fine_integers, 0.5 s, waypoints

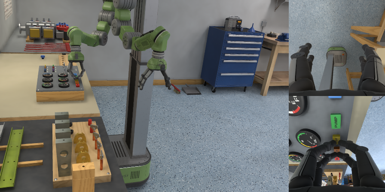R 358 272 94, 0 34 -94, -100 0 0, 4, tips 18 -9 145, 18 11 145, -18 6 144, -18 -6 144. L 4 634 167, 0 0 -100, 100 -3 0, 126, tips 18 74 147, 18 -74 147, -18 -74 147, -18 74 147. Base. Camera 487 1887 647, -30 -88 -37, -95 29 9
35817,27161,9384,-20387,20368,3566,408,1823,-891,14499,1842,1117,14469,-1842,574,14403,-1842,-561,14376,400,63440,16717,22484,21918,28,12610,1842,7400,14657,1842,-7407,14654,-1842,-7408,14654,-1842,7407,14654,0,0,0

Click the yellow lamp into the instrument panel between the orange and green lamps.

35969,27068,9817,-20355,20300,3579,2289,1824,-1996,14652,1842,1946,14677,-1842,1870,14704,-1842,-1937,14679,412,63286,16834,22484,21919,59,12610,1842,7402,14656,1842,-7410,14652,-1842,-7410,14652,-1842,7410,14652,-3,-15,-4
